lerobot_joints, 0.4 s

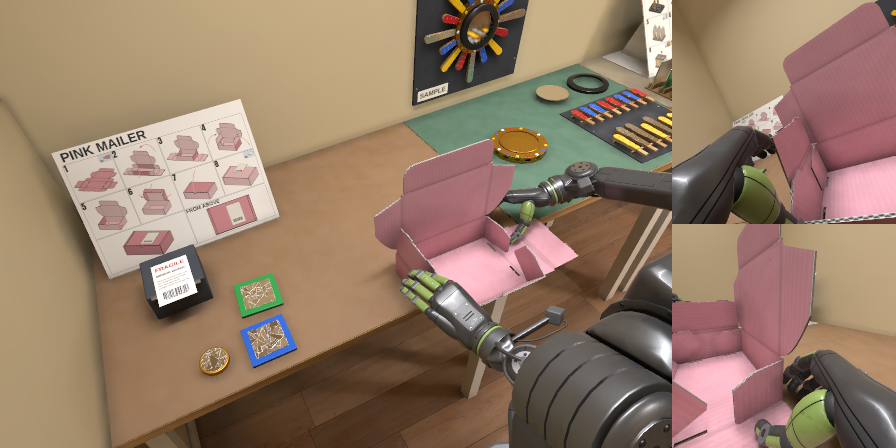R joints 41 38 -58 60 139 -54 -58, 502 -138 19, -24 69 -68, 72 59 35, 52, tips 27 16 123, 21 84 125, 4 81 125, -13 77 122, -27 78 109. L joints -24 12 -35 128 -71 -51 78, 372 118 85, 70 0 -72, -69 -29 -67, 96, tips 15 12 123, 21 -103 125, 4 -106 125, -12 -107 122, -28 -105 102. Torso joints 426. Base. Camera -31 450 786, 67 -25 -70, -42 -90 -8
{"right_j1.pos": 40.9, "right_j2.pos": 38.4, "right_j3.pos": -58.3, "right_j4.pos": 60.5, "right_j5.pos": 138.6, "right_j6.pos": -54.2, "right_j7.pos": -57.9, "right_grip.pos": 54, "right_thumb_x.pos": 26.9, "right_thumb_y.pos": 15.8, "right_thumb_z.pos": 123.4, "right_index_x.pos": 20.9, "right_index_y.pos": 84.2, "right_index_z.pos": 125.4, "right_middle_x.pos": 4.2, "right_middle_y.pos": 80.6, "right_middle_z.pos": 125.4, "right_ring_x.pos": -12.7, "right_ring_y.pos": 76.7, "right_ring_z.pos": 121.6, "right_little_x.pos": -27.1, "right_little_y.pos": 78.3, "right_little_z.pos": 108.8, "left_j1.pos": -23.8, "left_j2.pos": 12.4, "left_j3.pos": -35.5, "left_j4.pos": 128.2, "left_j5.pos": -71.1, "left_j6.pos": -50.9, "left_j7.pos": 77.8, "left_grip.pos": 100, "left_thumb_x.pos": 14.9, "left_thumb_y.pos": 12.3, "left_thumb_z.pos": 123.0, "left_index_x.pos": 20.9, "left_index_y.pos": -102.9, "left_index_z.pos": 125.1, "left_middle_x.pos": 4.2, "left_middle_y.pos": -106.3, "left_middle_z.pos": 125.4, "left_ring_x.pos": -12.5, "left_ring_y.pos": -106.6, "left_ring_z.pos": 121.8, "left_little_x.pos": -28.4, "left_little_y.pos": -104.6, "left_little_z.pos": 102.1, "t1.pos": 425.7, "forward.pos": 0.0, "left.pos": 0.0, "turn_left.pos": 0.0}

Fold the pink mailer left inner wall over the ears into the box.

{"right_j1.pos": 42.4, "right_j2.pos": 35.7, "right_j3.pos": -59.0, "right_j4.pos": 55.3, "right_j5.pos": 138.1, "right_j6.pos": -59.5, "right_j7.pos": -61.1, "right_grip.pos": 56, "right_thumb_x.pos": 15.5, "right_thumb_y.pos": 11.7, "right_thumb_z.pos": 124.0, "right_index_x.pos": 21.4, "right_index_y.pos": 82.0, "right_index_z.pos": 125.5, "right_middle_x.pos": 4.2, "right_middle_y.pos": 80.4, "right_middle_z.pos": 125.4, "right_ring_x.pos": -12.7, "right_ring_y.pos": 76.5, "right_ring_z.pos": 121.5, "right_little_x.pos": -27.0, "right_little_y.pos": 78.2, "right_little_z.pos": 108.8, "left_j1.pos": -10.9, "left_j2.pos": 9.1, "left_j3.pos": -39.0, "left_j4.pos": 126.1, "left_j5.pos": -59.2, "left_j6.pos": -66.4, "left_j7.pos": 64.7, "left_grip.pos": 100, "left_thumb_x.pos": 15.8, "left_thumb_y.pos": 12.1, "left_thumb_z.pos": 123.1, "left_index_x.pos": 21.4, "left_index_y.pos": -107.1, "left_index_z.pos": 123.7, "left_middle_x.pos": 4.2, "left_middle_y.pos": -106.2, "left_middle_z.pos": 125.4, "left_ring_x.pos": -12.5, "left_ring_y.pos": -106.7, "left_ring_z.pos": 121.8, "left_little_x.pos": -28.4, "left_little_y.pos": -104.7, "left_little_z.pos": 102.2, "t1.pos": 426.0, "forward.pos": 0.0, "left.pos": 0.0, "turn_left.pos": 0.0}
